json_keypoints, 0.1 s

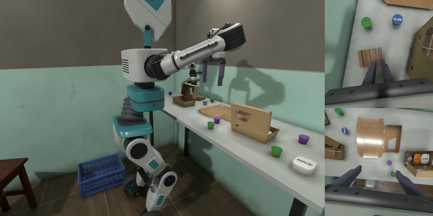R 398 -188 233, 0 0 -100, 0 -100 0, 128. L 587 230 42, 7 -16 -98, -92 -39 0, 20. Base. Camera -258 -946 390, 38 87 -31, 91 -41 -1
{"right": {"points": [398.4, -188.1, 353.5, 398.4, -114.0, 233.5, 398.3, -262.0, 233.4]}, "left": {"points": [578.2, 249.8, 160.5, 568.1, 222.7, 42.3, 605.1, 238.2, 42.4]}, "base": [0.0, 0.0, 0.000]}

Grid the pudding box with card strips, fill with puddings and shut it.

{"right": {"points": [398.4, -188.2, 353.4, 398.5, -114.1, 233.4, 398.4, -262.1, 233.3]}, "left": {"points": [578.0, 249.7, 153.5, 568.1, 222.7, 35.3, 605.1, 238.2, 35.4]}}
